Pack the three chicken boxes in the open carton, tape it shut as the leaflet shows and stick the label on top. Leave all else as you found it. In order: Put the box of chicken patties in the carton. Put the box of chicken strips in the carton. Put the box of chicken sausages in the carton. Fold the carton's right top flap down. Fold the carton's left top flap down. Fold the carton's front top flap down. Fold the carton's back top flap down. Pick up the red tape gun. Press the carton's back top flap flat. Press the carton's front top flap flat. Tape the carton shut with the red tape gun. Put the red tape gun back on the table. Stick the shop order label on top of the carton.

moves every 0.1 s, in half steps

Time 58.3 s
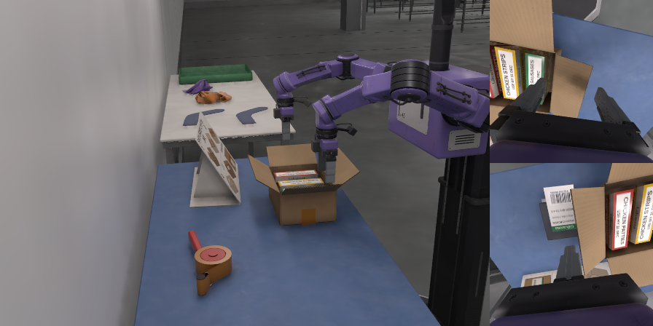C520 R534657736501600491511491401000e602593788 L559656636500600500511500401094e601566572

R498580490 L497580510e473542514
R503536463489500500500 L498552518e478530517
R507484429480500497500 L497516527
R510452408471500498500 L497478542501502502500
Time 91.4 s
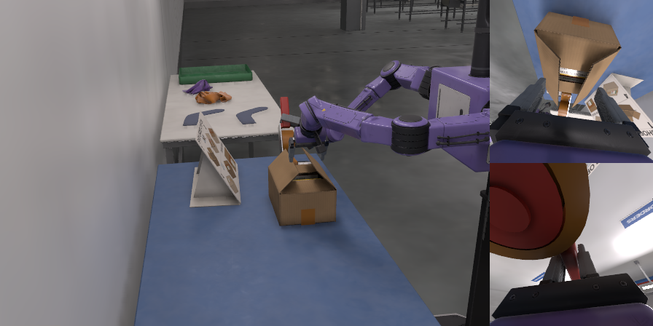C520 R531639759405472511508443419026e646600765 L545646656495587550400500490094e602599564

R499500470506498500500 L500568500e502540506
R500502466507498502500 L500572500
R499504468506498500500 L502570499
R499508470506498500500 L502568499
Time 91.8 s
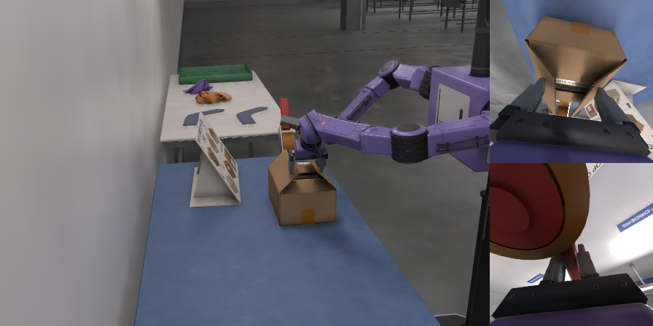C520 R530640754405471508509446416026e644599764 L545657657495587550401500489094e602606565

R502512476 L502566499
R500514478 L501562497
R500514483 L499554498e507532506
R500510483 L501544497e506528504
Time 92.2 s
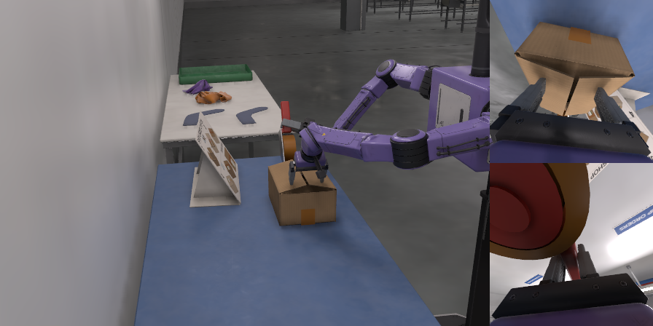C520 R531642750404471507509448415026e640598763 L546668657495586550401500489093e603610566

R501506485 L501530497e502518506
R499502485
R498500490
R498500494
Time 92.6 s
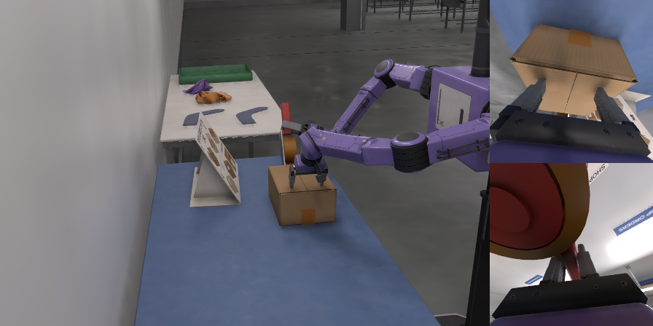C520 R531643748404471507509448415026e638598762 L545670657495586550401500489093e603612567

hold
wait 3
R497500499
hold
hold
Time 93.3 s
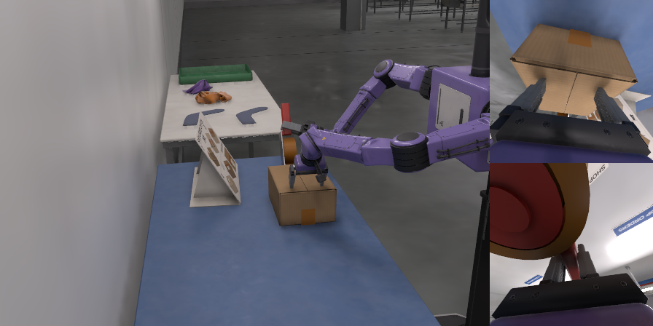C520 R531643748404471507509448415026e638598762 L545670657495586550401500489093e603612566

hold
R499498492
R499494485
R499488481500500500500
R500478477501498502500
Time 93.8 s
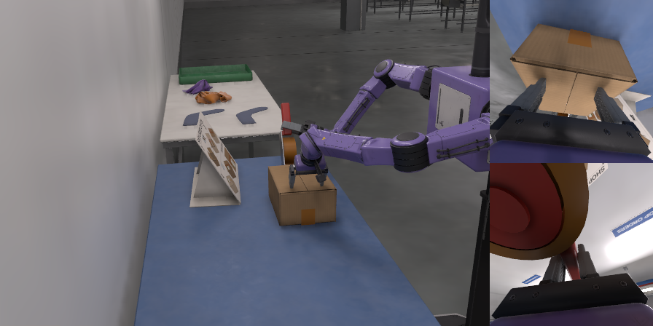C520 R531643746404471507509450414026e638598762 L545670657495586550401500489093e603612566

R501466470505498502500
R502454461511498502500
R503444450520500503500
R505438438529500504500
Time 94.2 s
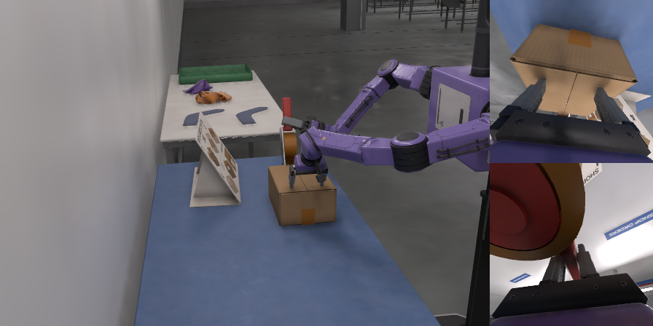C520 R531637741405470503510459409027e642598764 L545670657495586550401500489093e603612566

R505436428536500504500
R506434421538498505500
R507434416539498507500
R509438415541498506500
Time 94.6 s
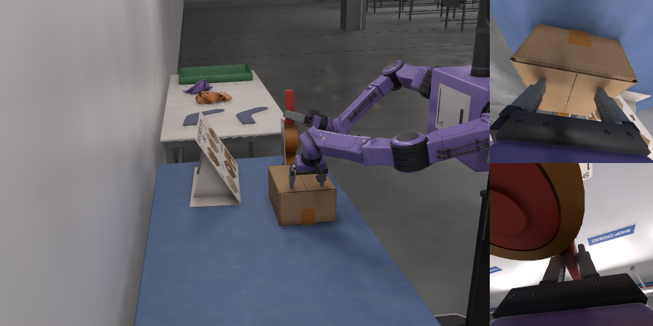C520 R533625728406467495510486402027e647599765 L545670657495586550401500489093e603612566

R508446414541498506500
R508454414541498506500
R509470409538498505500
R510484402536498506500
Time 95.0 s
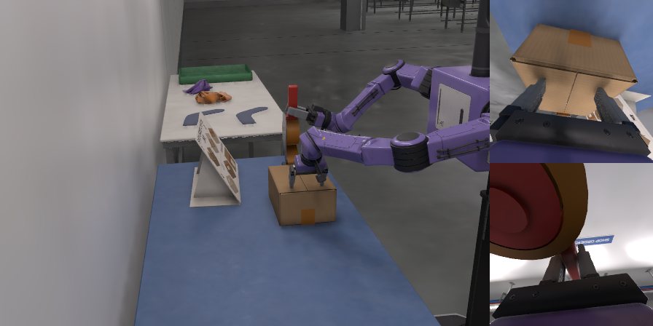C520 R535618713407467486511512401027e647599765 L545670657495586550401500489093e603612566

R510498391536500504500
R511504382534498504500 L502508495
R512512372531498503500 L503476475
R514518367529500502500e401474458 L511444451
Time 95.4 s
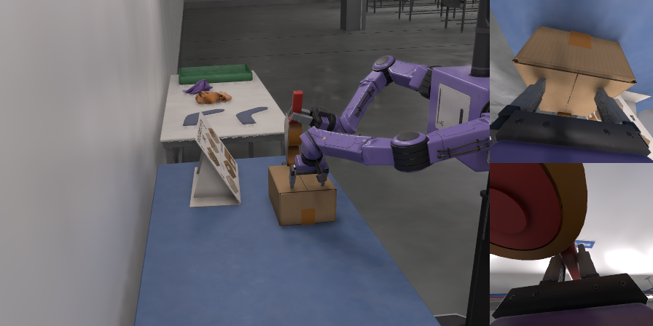C520 R536618694408468478510534407026e636594762 L546669655495587550401500489094e603611566

R515522360530500501500e394480446 L522426428
R517524359529500502500e392486436 L538436413
R517526359529500502500e389490422 L556458404
R516528361527500503500e392492412 L568478397
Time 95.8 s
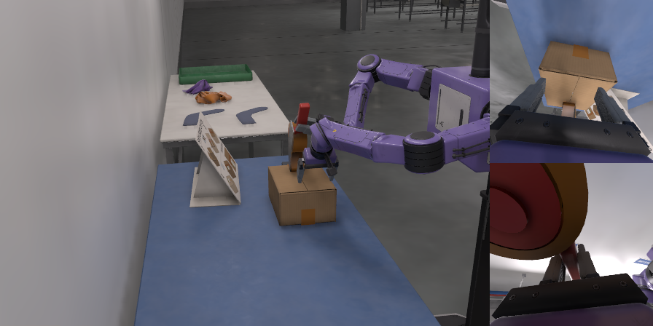C520 R539621670408471472509552415026e618591752 L553659640494587550401499489094e606606549

R516530361526500501500e399500403 L575488393e555492379
R516530361524500502500e408508398 L579492391e566496381
R518532361524500502500e419516392 L581494391e572498392
R517534363524500502500e428520388 L581494391e581492397
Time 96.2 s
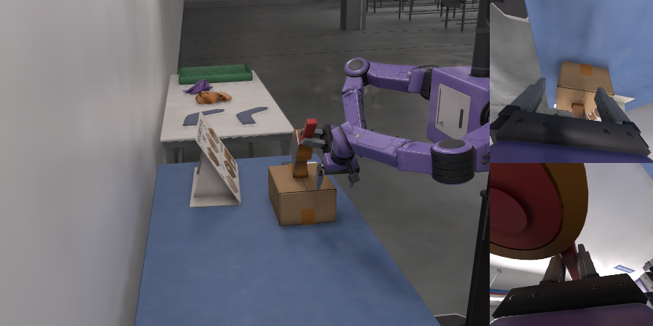C520 R542625646409474468508566426026e602591735 L566657622494586550401499489094e616604529

R517534363524498502500e437524385 L581494392e589490402
R516534368522498500500e448526385 L581494391e600492407
R516534372520500501500e458526388 L581494391
R515532381520500501500e469528390 L579494391
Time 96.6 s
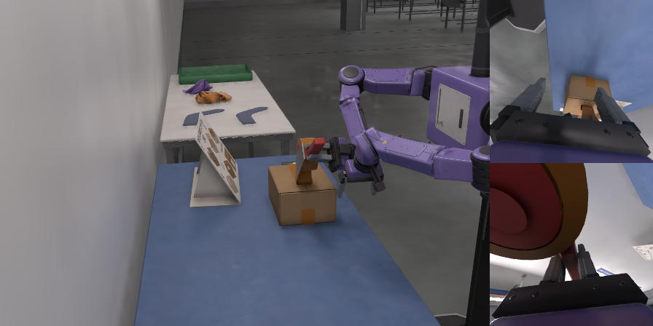C520 R544630624409478464506578438026e593595716 L579657603494586550401499489094e632603512

R513532393517500500500e479530403 L579494393
R512526406513500500500 L575494399
R510522419511500500500 L554496428
R510518430506500500500
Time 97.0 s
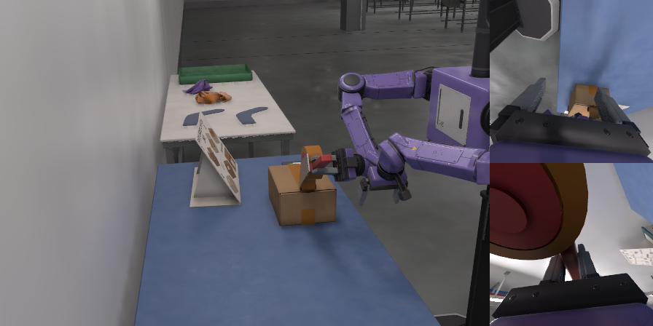C520 R546635608410481462505584446026e590598700 L590656588494586550401499489094e652601502

R506520448 L508498488
R503522467
R500520487 L500500500
R501516502
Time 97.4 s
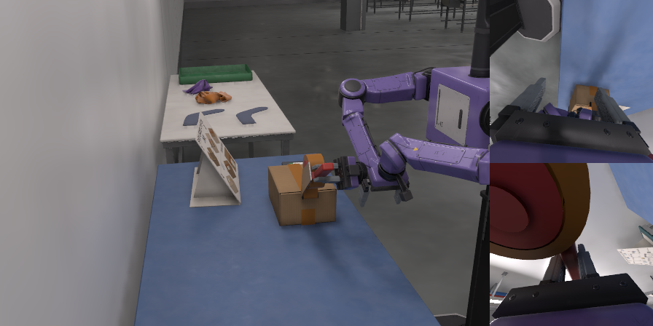C520 R547639602409482462506584445026e589602693 L590656587495587550401500489094e654601502

R501512515
R500512517504500500500
R497516516
R499520513e502514510
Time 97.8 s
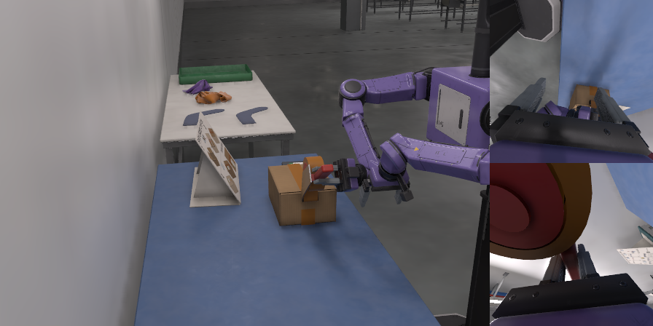C520 R547641604410482462506583445026e590602693 L591656587495587550401500489094e654601502

R498524511507500502500e501512504
R500526511e501512504
R499526509
R499526509
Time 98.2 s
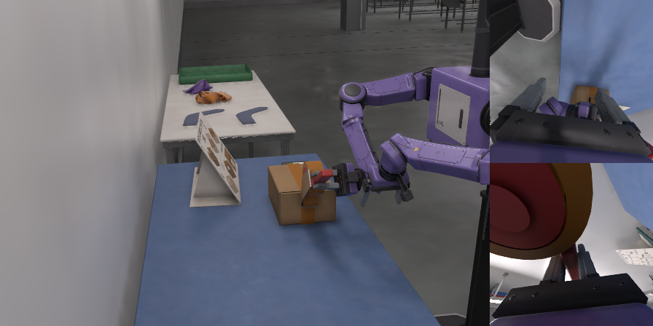C520 R547645605410481461506583445026e590605694 L591656587495587550401500489094e654600502

hold
hold
R500502504
hold
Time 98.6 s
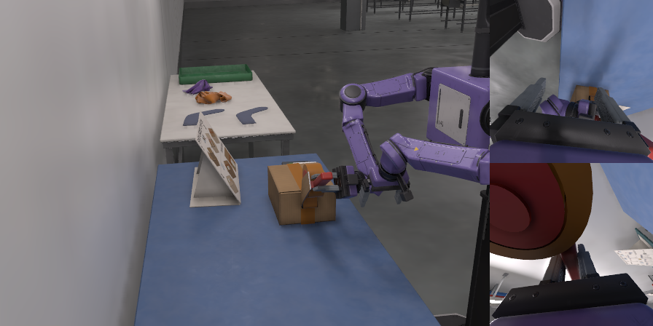C520 R546647605410481461507583445026e590606693 L591656587495587550401500489094e654600502

R500500504
hold
hold
hold
L501500504
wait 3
R498506507
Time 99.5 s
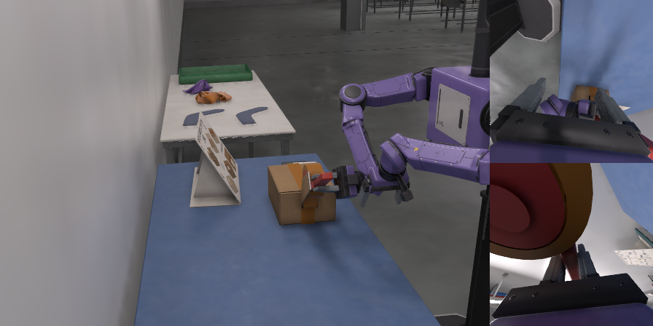C520 R547647605410481461507583445026e590606693 L591656587495587550401500489094e653600502

R497510510504502500500
R494500519496502500500
R494482530484502497500
R494468541473500497500
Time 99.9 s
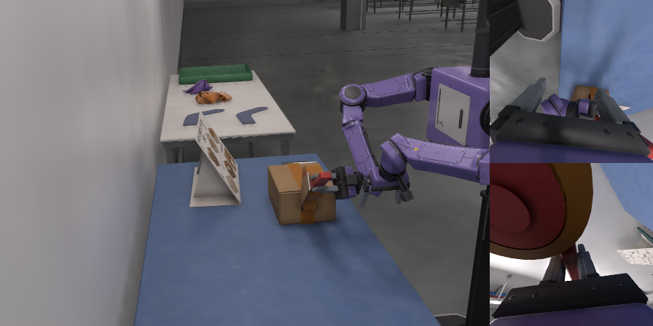C520 R546648607409481462507581442026e590607695 L591656587495587550401500489094e653600502

R495462544470500499500
R495460549468500499500e502496540
R496460551467502497500
R494462553467500497500
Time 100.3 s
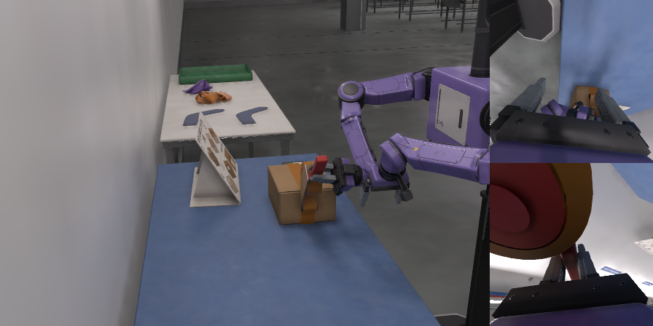C520 R545641616409475467508567426026e590606701 L591656588495587550401500489094e653601502

R496464551469500497500 L500498500
R496474536478500500500
R499486520
hold
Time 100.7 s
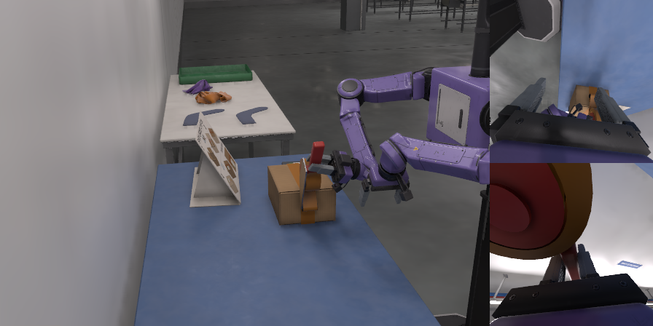C520 R544637622408472471510554416026e591604707 L591656587495587550401500489094e653601502

hold
hold
hold
R501486480
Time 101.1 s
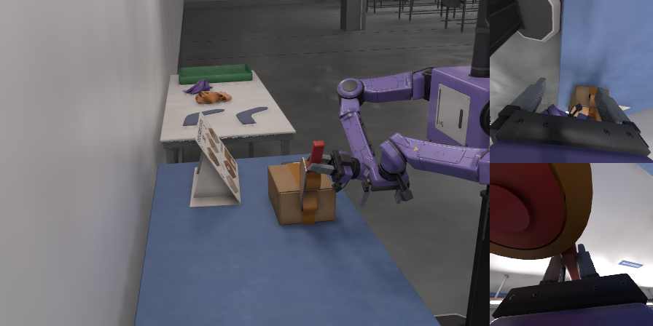C520 R544637622408472472510553416026e591604707 L591656587495587550401500489094e653601502

R502472461
R500458455497496499500
R498454467490490497500
R490450491480480497500e503480525
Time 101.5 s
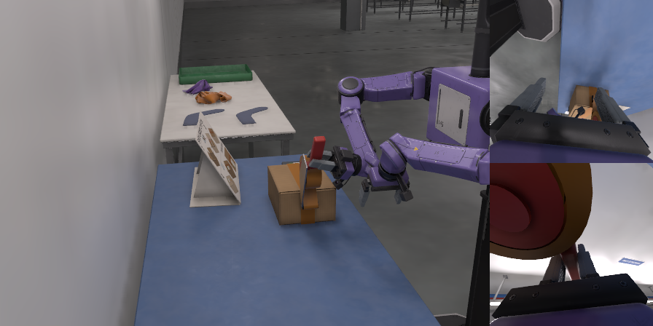C520 R544631616409472470511552415026e590602704 L591656587495587550401500489094e653601502

R485448510473474495500e507474547 L501500502
R479446523468470495500e511476558
R476444526466470494500
R476444528465468492500
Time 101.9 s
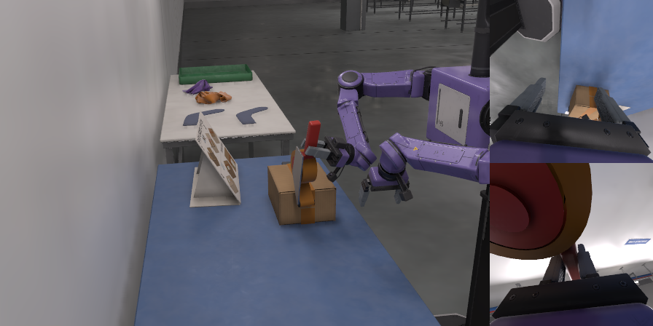C520 R540622619414468461529532410026e592598712 L591656588495587550401500489094e653600502

R475442529467468491500
R474444533470468488500
R473444536471468485500
R472446538471468485500
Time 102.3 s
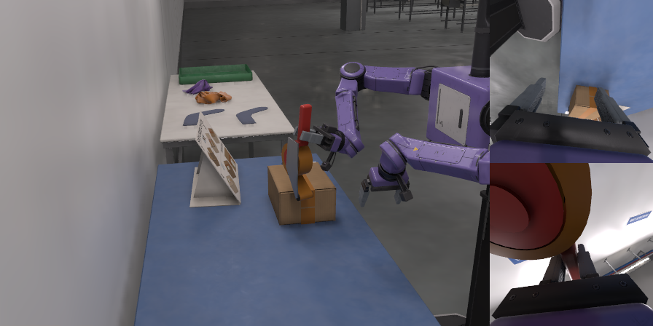C520 R536613624420466451548511413026e595592722 L591656588495587550401500489094e653600502

R470448539470468483500
R467454542473470480500
R462456546476470475500
R459460550479472472500
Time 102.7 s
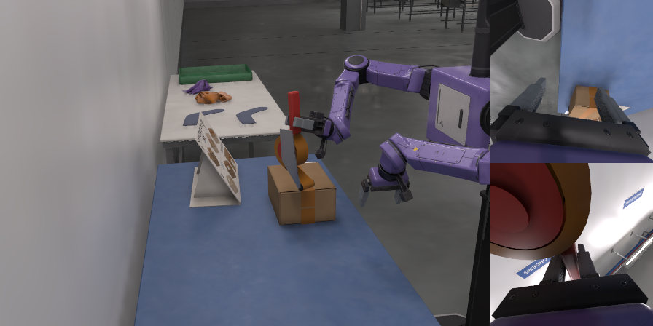C520 R531606630425466444562492422026e600588732 L591656587495587550401500489094e653600502

R456464553480474469500
R454472554481476467500
R451480557484480463500
R449488558484486459500
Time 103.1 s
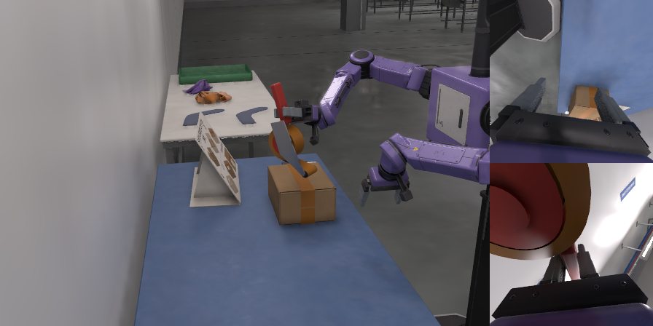C520 R523601639428474436569471434026e606584739 L591656588495587550401500489094e653600502

R448492560488490456500
R449498562488492456500
R448502567488494456500e523506526
R450508566489500455500
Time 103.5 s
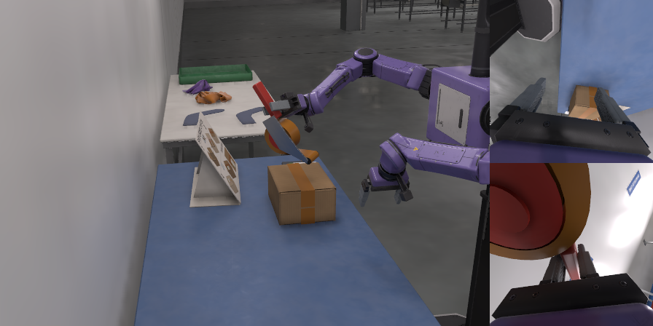C520 R513601651427490433561446442026e611583744 L591656587495587550401500489094e653600502

R451514568489506453500
R455516568491510452500
R457520567491512452500
R460520569491512454500
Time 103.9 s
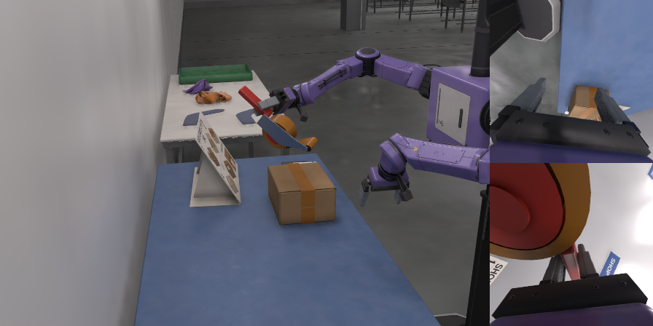C520 R505604663423508437540429442026e613583746 L591656588495587550401500489094e653600502

R462524570489514455500
R467528570490518457500
R472526566491520459500
R482516548496516472500
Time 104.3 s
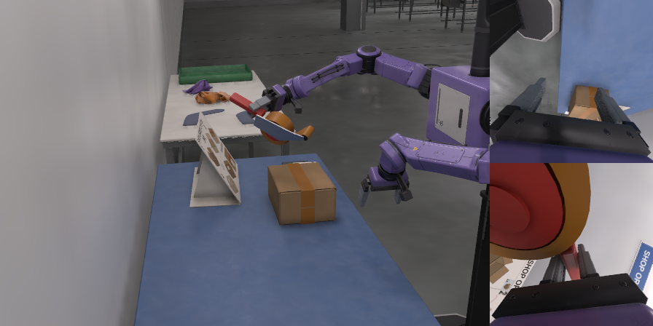C520 R499609674421524444516419444026e614581747 L591656588495587550401500489094e653600502

hold
hold
R500498500499500498500
R502498499
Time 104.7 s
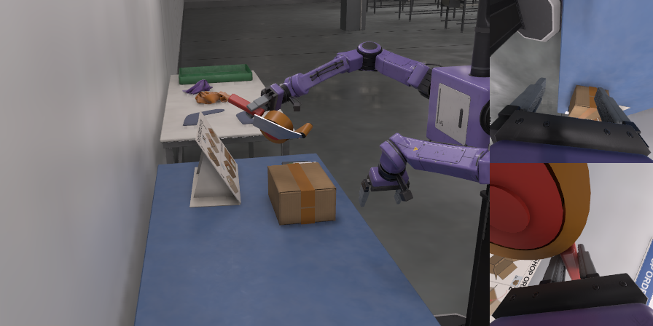C520 R498610676421527445511418444026e614577746 L591656588495587550401500489094e653600502

R502498499497500497500
hold
hold
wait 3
R504496500
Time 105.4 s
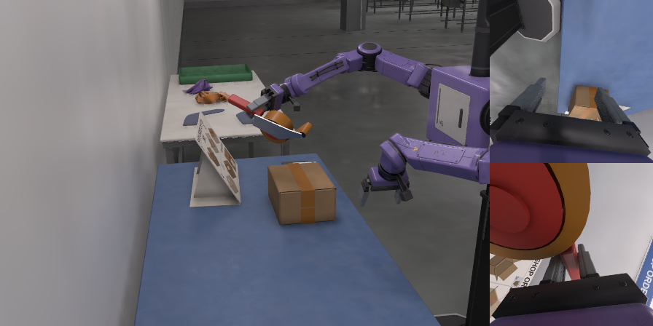C520 R499610676421527445511418444026e614578746 L591656588495587550401500489094e653600502

hold
hold
R503498501
hold
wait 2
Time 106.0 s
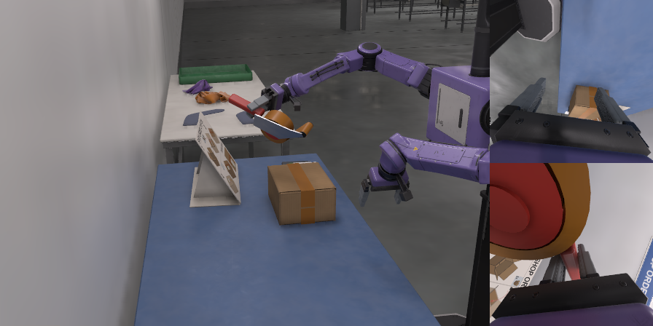C520 R499610676421527445511418444026e615578746 L591656588495587550401500489094e653600502

R496508523496508484500
R490520547493514471500
R486528565492520460500
R487532569490522457500
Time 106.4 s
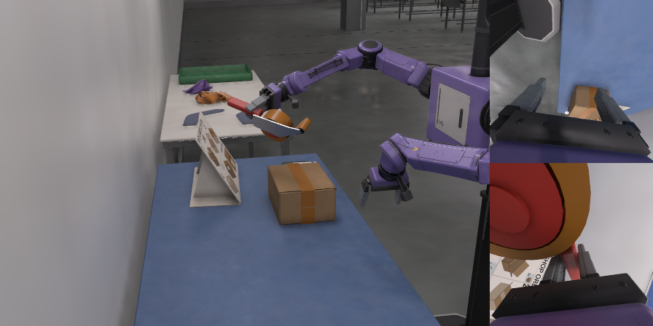C520 R497613682421535449497416447026e615575745 L591656587495587550401500489094e653600502

R490532570491526459500e498468484
R494532570493530460500e499464481
R500532568493530460500
R505530569494530462500
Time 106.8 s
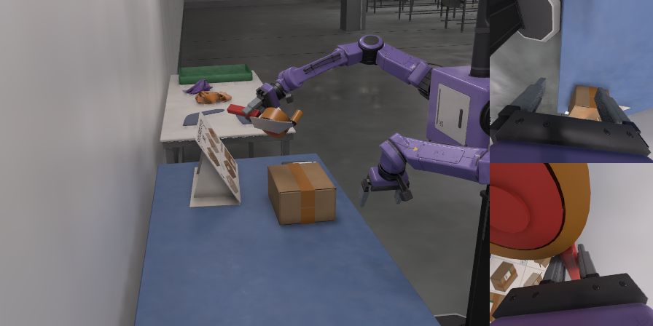C520 R496619694424551459469417453026e615570743 L591656588495587550401500489094e653601502

R508532567493530460500
R513532568494532462500
R516534566496532461500
R520532565497532463500
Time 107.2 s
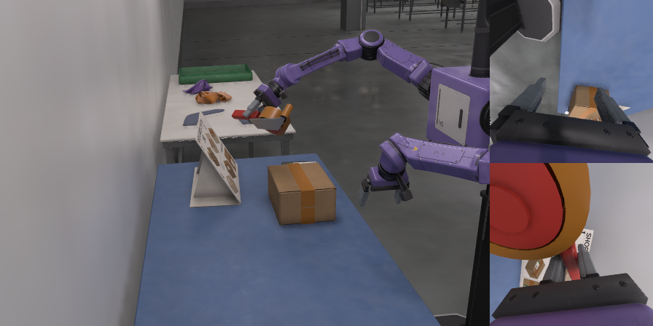C520 R497625706431566471444426464026e615566740 L591656588495587550401500489094e653601502

R527532565497532463500
R530530563497534465500
R535532564499534464500
R538530562499534464500
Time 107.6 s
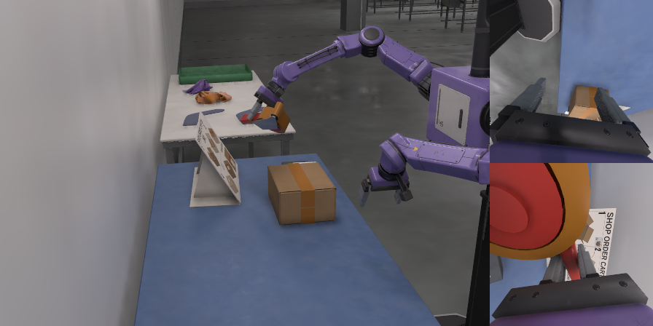C520 R502631717441579482424439478026e614562736 L591656588495587550401500489094e653601502

R542530561499534464500
R547528562499534464500
R551526562504534464500e496492489
R554524563506534466500
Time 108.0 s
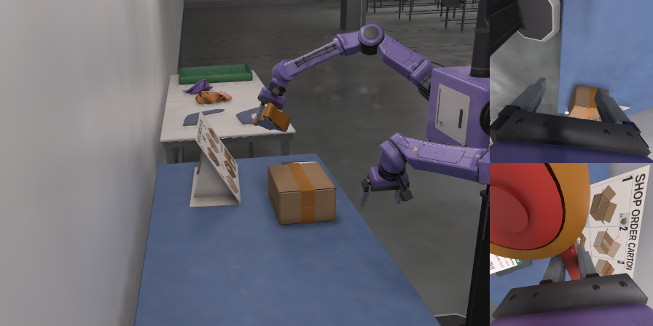C520 R508635726454589492412454493026e613560734 L591656588495587550401500489094e653600502

R557522562509534467500
R561520560509534467500
R565518559509536467500
R565516559509534467500
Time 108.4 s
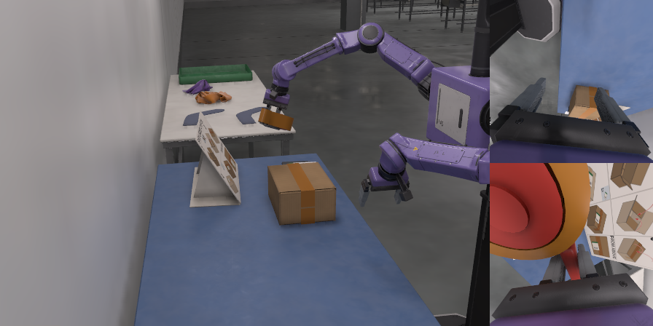C520 R519640738474596506404474512026e612558731 L591656588495587550401500489094e653600502

R567512560511534468500
R570510561516532468500
R573506562518532470500e495496487
R575502564521532471500e496496489
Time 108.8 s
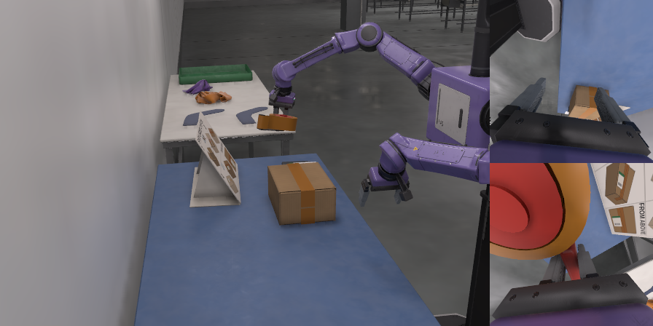C520 R531642749495598518405489530026e611557728 L591656588495587550401500489094e653600502

R575500564521532471500e493500488
R571498559519530471500e493502488
R552498540514520480500
R527496520507510489500
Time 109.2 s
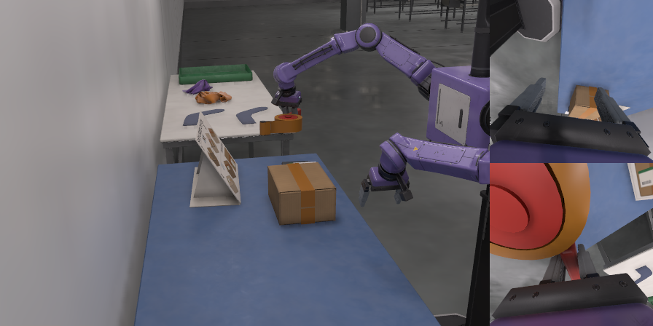C520 R541643759512595529410499544026e610557726 L591656588495587550401500489094e653601502

hold
hold
R502498499
hold
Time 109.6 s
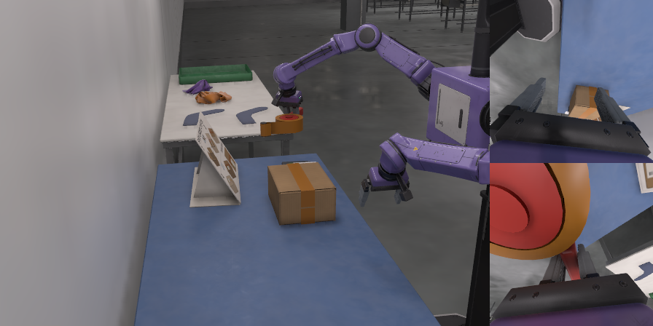C520 R543643760516594531411500546026e609557725 L591656588495587550401500489094e653600502

R502498499496500501500
hold
B503500506
B507500516
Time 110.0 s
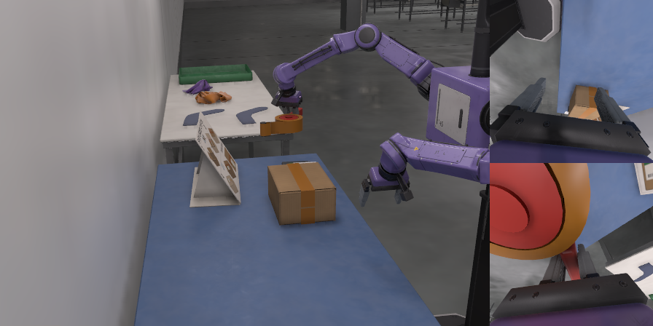C520 R542643759515594530411500545026e609557725 L591656587494587549401500488094e653601501

B512500529
R495498493 B517501540
R495498491 L498502494 B522501551
B526501559
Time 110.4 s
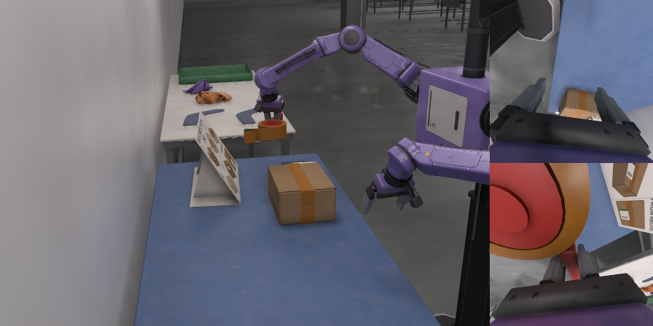C520 R523643742512594531407500536026e592557715 L590656576489587549402500478094e662600498

R498496494 L500500496 B529502566
B532502573
B534502577
R500496496 L503500497 B535503579
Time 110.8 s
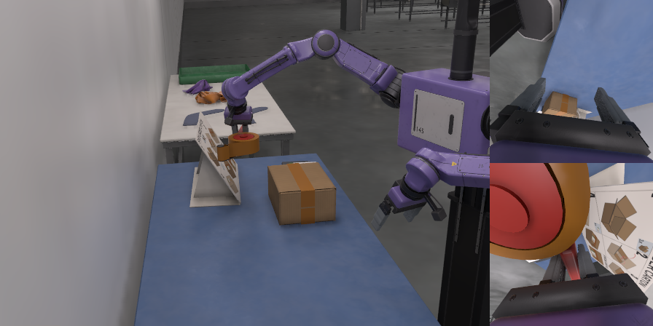C520 R487643697505594533401500513026e565557691 L591656552478587545410500456094e678600493

B535503581
R502496495498498501500 B535503579
R504494499 B533502574
B531502571
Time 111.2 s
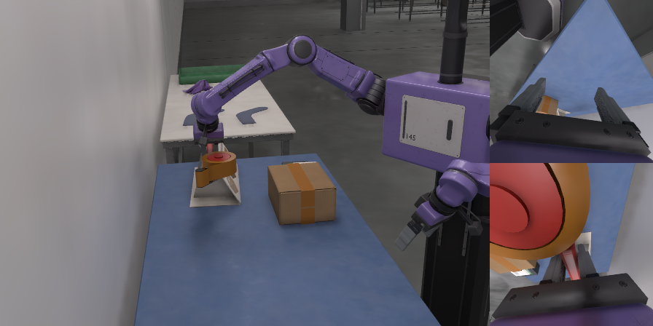C520 R466643652498594534400500492026e540557658 L598656531469587539421500438094e697600492

R503496503496500501500 B528502565
B525502558
L501500502 B521501547
R503496503 B517501536
